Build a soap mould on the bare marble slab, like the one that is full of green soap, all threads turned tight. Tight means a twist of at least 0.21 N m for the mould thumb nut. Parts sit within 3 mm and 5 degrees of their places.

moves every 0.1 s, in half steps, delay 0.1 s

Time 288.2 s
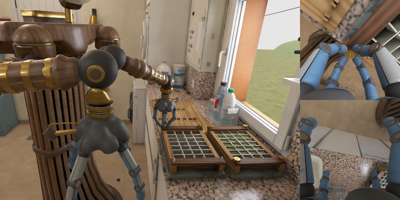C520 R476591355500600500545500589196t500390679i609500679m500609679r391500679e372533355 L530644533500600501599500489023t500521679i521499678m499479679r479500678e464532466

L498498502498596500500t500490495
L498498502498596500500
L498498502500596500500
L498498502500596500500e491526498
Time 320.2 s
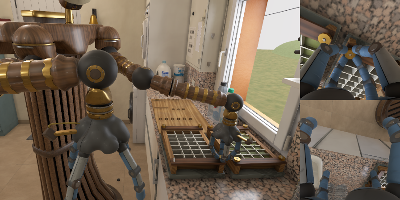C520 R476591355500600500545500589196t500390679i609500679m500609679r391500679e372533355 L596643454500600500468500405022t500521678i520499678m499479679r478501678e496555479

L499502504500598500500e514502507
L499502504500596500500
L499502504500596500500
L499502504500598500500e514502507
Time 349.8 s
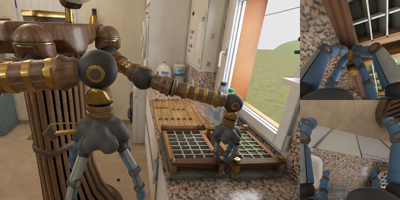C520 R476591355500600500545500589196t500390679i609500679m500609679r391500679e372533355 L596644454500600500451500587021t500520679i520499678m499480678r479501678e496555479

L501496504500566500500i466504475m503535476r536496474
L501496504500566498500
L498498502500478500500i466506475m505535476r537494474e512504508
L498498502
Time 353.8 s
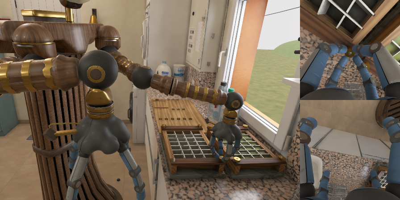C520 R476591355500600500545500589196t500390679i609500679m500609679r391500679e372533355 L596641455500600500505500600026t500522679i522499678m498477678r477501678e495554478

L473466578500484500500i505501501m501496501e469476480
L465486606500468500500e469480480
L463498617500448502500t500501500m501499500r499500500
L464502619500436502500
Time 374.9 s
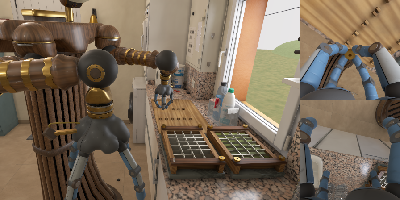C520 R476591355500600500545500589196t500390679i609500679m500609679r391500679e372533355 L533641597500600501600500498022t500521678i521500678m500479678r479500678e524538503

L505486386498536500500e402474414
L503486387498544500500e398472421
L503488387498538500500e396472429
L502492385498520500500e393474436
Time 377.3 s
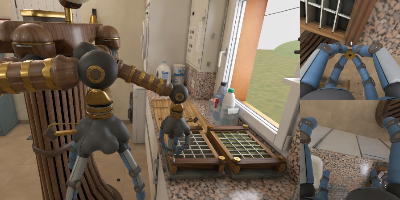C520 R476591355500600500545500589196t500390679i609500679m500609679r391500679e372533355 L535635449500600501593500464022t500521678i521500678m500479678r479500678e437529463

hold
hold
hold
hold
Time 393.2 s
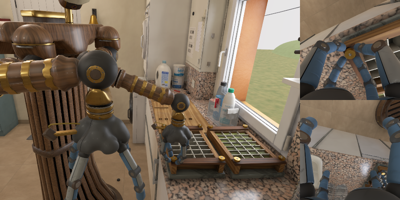C520 R476591355500600500545500589196t500390679i609500679m500609679r391500679e372533355 L537644449500600500448500585036t500528679i528500679m500472679r473500679e440538462

L500498502498404500500e504510499
L499500504498406500500e502510500
L499498504500406500500e506504501
L499500504500404500500
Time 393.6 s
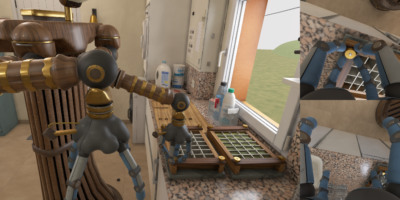C520 R476591355500600500545500589196t500390679i609500679m500609679r391500679e372532355 L537644449500600500404500529036t500528679i528500679m500472679r473500679e439539462

L500496502500404500500e500506500
L498498502500406500500
L498500502500406500500e502510500
L498500502500404500500e504508501
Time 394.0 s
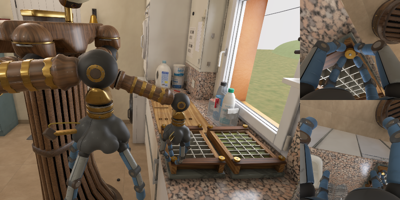C520 R476591355500600500545500589196t500390679i609500679m500609679r391500679e372532355 L537644449500600500409500458036t500528679i528500679m500472679r473500679e439540462

L500498502500404498500
L499498504500404500500e502510500
L498494502500406500500e502502500
L499500504500406500500e508502500
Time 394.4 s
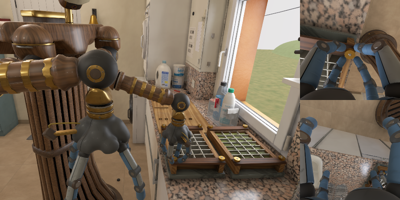C520 R476591355500600500545500589196t500390679i609500679m500609679r391500679e372533355 L537643449500600500460500408036t500528679i528500679m500472679r473500679e438542462

L499502504500404498500
L500496502500404498500e502508500
L498496502500406500500
L498500502500406500500e508502500
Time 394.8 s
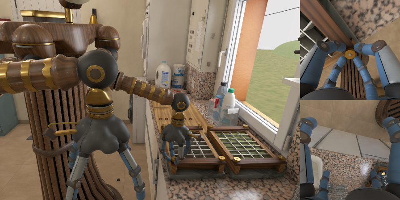C520 R476591355500600500545500589196t500390679i609500679m500609679r391500679e372533355 L537644449500600500531500405036t500528679i528500679m500472679r473500679e438542462

L498502502500404500500
L498496502498416500500
L499498504500440500500e500506500
L498498502500456500500
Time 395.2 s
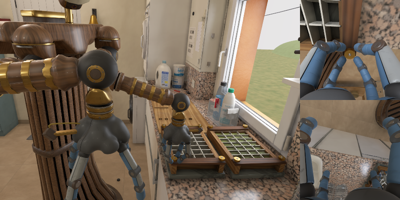C520 R476591355500600500545500589196t500390679i609500679m500609679r391500679e372533355 L537644449500600500582500443036t500528679i528500679m500472679r473500679e438543462

L498498502500462500500
L499500504500472500500
L498498502500486500500
hold
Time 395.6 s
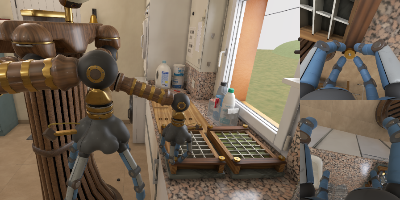C520 R476591355500600500545500589196t500390679i609500679m500609679r391500679e372533355 L537644449500600500594500465036t500528679i528500679m500472679r473500679e438543461

hold
L499498504500504498500t500498500i498500500m500503500r502500500
L499498504500506500500t500495500i495500500m500505500r505500500e508500500
L498500502500508500500m500505500e508498500
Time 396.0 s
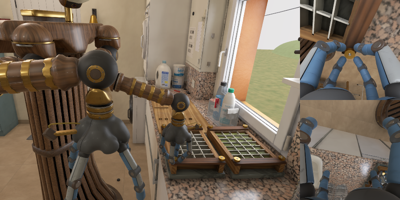C520 R476591355500600500545500589196t500390679i609500679m500609679r391500679e372533355 L537644449500600500593500464034t500527679i527500679m500473679r473500679e438543461

L498498502500516500500t500495500i495500500m500506500r505500500e508498500
L498498502500542500500t500495500i495500500m500506500r505500500
L498498502498568500500t500499500i495500500m500506500r505500500
L498498502498584500500t500498498i497500498m500504497r504500498e508498500
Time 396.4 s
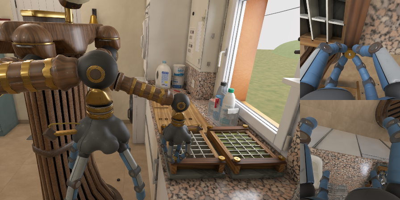C520 R476591355500600500545500589196t500390679i609500679m500609679r391500679e372533355 L537644449500600500583500444025t500522680i523500680m500478680r478500680e438543461

L498500502500592500500t500494496i491500495m500510494r509500495
L500500502500594500500t500490495i486500492m500515492r514499492e508500500
L500498502500596500500t500489495i485501492m501516492r515499492
L498498502498596500500t500490495m501516491e506498501
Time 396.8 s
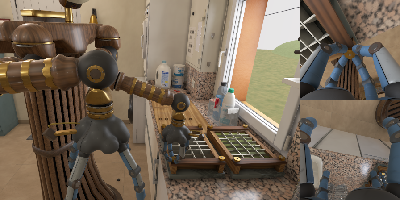C520 R476591355500600500545500589196t500390679i609500679m500609679r391500679e372533355 L537644449500600500528501404023t500521678i522500679m500478679r479500679e438542462

L499496504498596500500
L501496504500594500500e504500499
L500496502500594498500
L500498502498596498500e508498500
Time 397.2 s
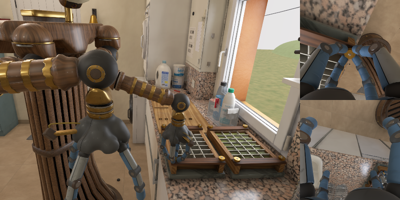C520 R476591355500600500545500589196t500390679i609500679m500609679r391500679e372533355 L537644449500600501457500410022t500521678i521500679m500479679r479500679e438541462

L500496502498596500500
L500496502500596500500e506498501
L500496502500596500500
L498496502500596500500e508496500
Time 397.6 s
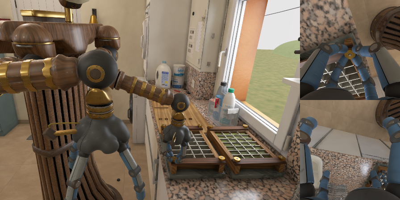C520 R476591355500600500545500589196t500390679i609500679m500609679r391500679e372533355 L537644449500600500408500461022t500521678i521500679m500479679r479500679e439541462

L498496502500594500500
L500496502500594500500e506496501
L498496502500596500500
L498496502498596500500e506496501
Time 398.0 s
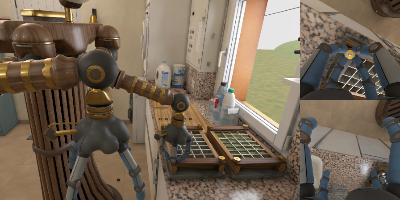C520 R476591355500600500545500589196t500390679i609500679m500609679r391500679e372533355 L537644449500600500405500532022t500521678i521500679m500479679r479501679e439540462

L498496502498596500500m502515492r514498492
L498496502500596500500e506496501
L498496502500596500500
L498496502500594500500e508498500
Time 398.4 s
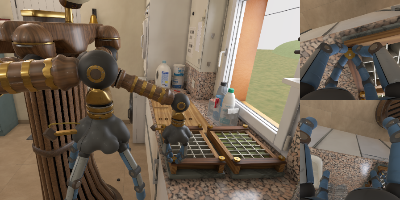C520 R476591355500600500545500589196t500390679i609500679m500609679r391500679e372533355 L537644449500600500450500587022t500521678i521500679m500479679r479500679e439538462

L498496502500594500500
L498496502500596500500e506496501
L498496502500596500500
L498496502498596500500e506494501
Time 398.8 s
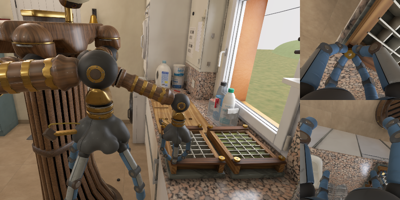C520 R476591355500600500545500589196t500390679i609500679m500609679r391500679e372533355 L537644449500600501520500598022t500521678i522500679m501479679r479500678e440537462

L498496502498596500500e511490502
L498496502500596500500
L498494502500590498500e506494501
L498496502500582498500
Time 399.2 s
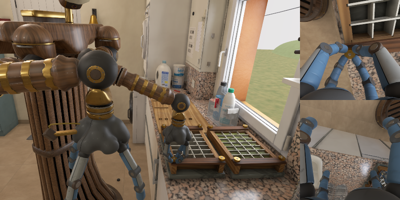C520 R476591355500600500545500589196t500390679i609500679m500609679r391500679e372533355 L537644449500600500580500560022t500521678i522500679m501479679r480500678e441535462

L498496502500562500500
L498494502500530500500
hold
Lt500494497i489500494m500511494r509499495
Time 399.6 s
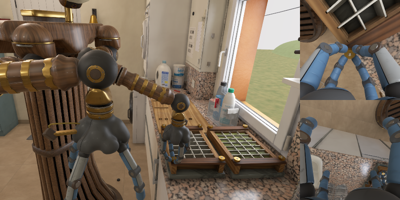C520 R476591355500600500545500589196t500390679i609500679m500609679r391500679e372533355 L537644449500600500596500528022t500521678i522501679m501479679r480500678e441535462

hold
Lr509500495
hold
L498492502
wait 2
Li490500495m499510495r509500496
L498494502500496500500t500498499i496500498m500504498r503500498
L498494502500492500500t500501500i501500500m500499500r499500500
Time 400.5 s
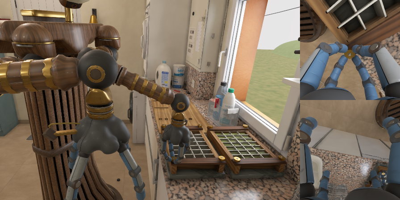C520 R476591355500600500545500589196t500390679i609500679m500609679r391500679e372533355 L537644449500600500596500528023t500521679i522501679m501478679r479500679e441534462

L498494502498486500500t500501500i501500500m500499500r499500500
L499496504498460500500t500502500i501500500m500498500r498500500e508502500
L499498504500434500500t500502500i502500500m500498500r497500500
L498500502500416500500t500504500i504500500m500495500r495500500e504512499
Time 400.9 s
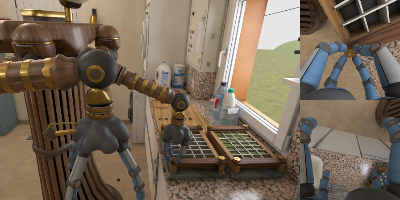C520 R476591355500600500545500589196t500390679i609500679m500609679r391500679e372533355 L537644449500600500587500549028t500524679i524501679m501476679r477500679e441534462

L498500502500408500500m499496500
L499498504500404500500i502499499e504512499
L499498504500404500500t500501500
L498498502500406500500i500499500e504512499
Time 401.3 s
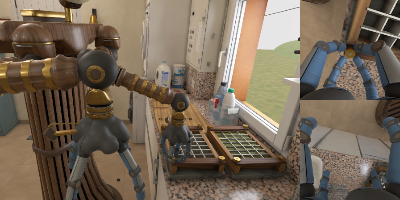C520 R476591355500600500545500589196t500390679i609500679m500609679r391500679e372533355 L537644449500600500535500594035t500527679i528500679m501472679r473500679e440536462

L498500502500406500500r499500500
L498500502500404500500e502510500
L499500504500404500500
L499498504498404500500e502510500
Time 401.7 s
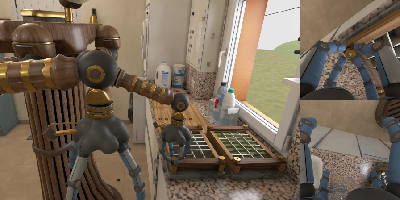C520 R476591355500600500545500589196t500390679i609500679m500609679r391500679e372533355 L537644449500600500464500593036t500527679i528500679m500472679r472500679e439538462

L499498504498406500500e502508500
L500496502500406500500e508504500
L500498502500404500500
L498500502500404500500e500508500
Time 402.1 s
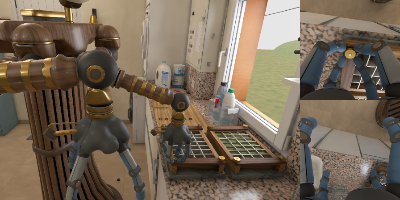C520 R476592355500600500545500589196t500390679i609500679m500609679r391500679e372533355 L537644449500600500411500546036t500527679i528500679m500472679r472500679e439539462

L498498502500406500500
L499498504500406500500e502510500
L499500504500404500500
L499498504500404500500e506506501
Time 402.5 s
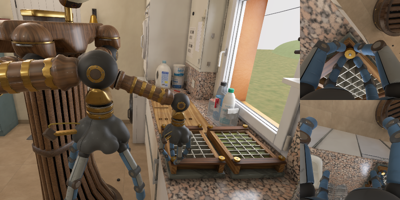C520 R476591355500600500545500589196t500390679i609500679m500609679r391500679e372532355 L537644449500600501403500476036t500527679i528500679m500472679r472500679e439540462

L498498502500404498500
L500496502500404498500e500502500
L498496502498406500500
L499500504498406500500
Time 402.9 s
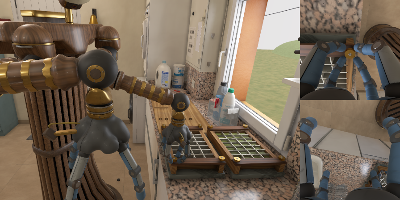C520 R476591355500600500545500589196t500390679i609500679m500609679r391500679e372533355 L537643449500600500444500417036t500527679i528500679m500472679r472500679e438541462

L499502504500406500500e500512500
L498498502500404500500e506502501
L498498502500404500500
L498498502500406500500e502508500
